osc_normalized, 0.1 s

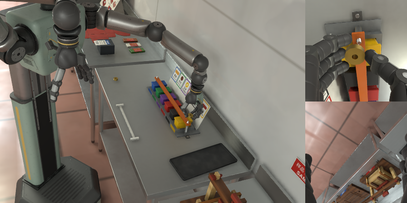R 455 -310 548, 0 0 -100, 0 100 0, 126, tips 0 -75 145, 23 74 147, 0 74 147, -23 74 147. L 674 331 136, 0 0 -100, -76 -65 0, 24, tips 0 21 145, 23 -15 146, 0 -22 147, -23 -17 146. Base. Camera 1033 -917 1101, -35 74 -58, 86 49 11

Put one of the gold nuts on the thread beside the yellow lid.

[0.000, 0.000, 0.000, 0.000, 0.000, 0.000, -1.00, 0.000, 0.000, 0.000, 0.000, 0.000, 0.000, 0.000, 0.000, 0.000, 0.000, 0.000, 0.000, 0.000, 0.000, 0.000, 0.000, 0.000, 0.000, 0.85, 0.000, -0.012, -0.006, 0.000, 0.011, -0.003, 0.000, 0.000, 0.000, 0.000, 0.007, -0.004, 0.000, 0.000, 0.000]
